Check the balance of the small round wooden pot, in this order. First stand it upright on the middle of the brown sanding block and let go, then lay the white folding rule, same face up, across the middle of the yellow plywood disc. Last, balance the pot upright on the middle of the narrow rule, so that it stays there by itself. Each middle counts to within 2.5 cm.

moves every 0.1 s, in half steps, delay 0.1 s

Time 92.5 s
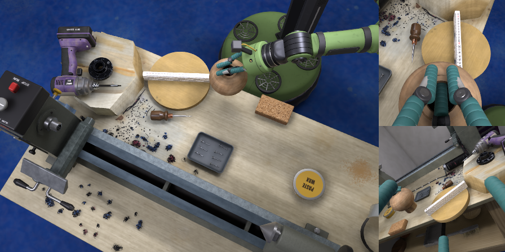C572 R473717462466507406406501534102e532759549 L502734365420560505475460588013e617693369

L375502546
L378502544
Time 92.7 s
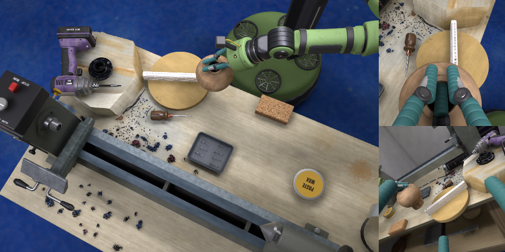C572 R473717462466507406406501534102e532759549 L492734368420560505476460588013e607689365

L384500542
L399502535
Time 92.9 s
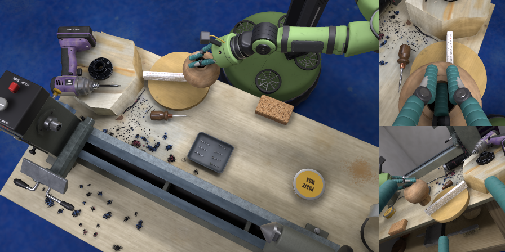C572 R473717462466507406406501534102e532759549 L480734373420560505476460588013e597687362

L419500528
L449500518
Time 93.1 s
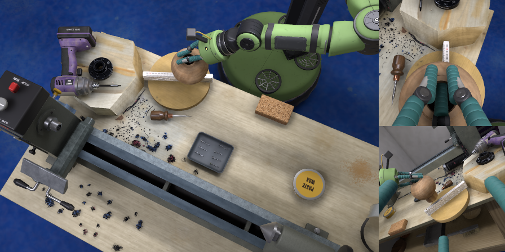C572 R473717462466507406406501534102e532759549 L475735374420560505476460588013e588685361

hold
hold
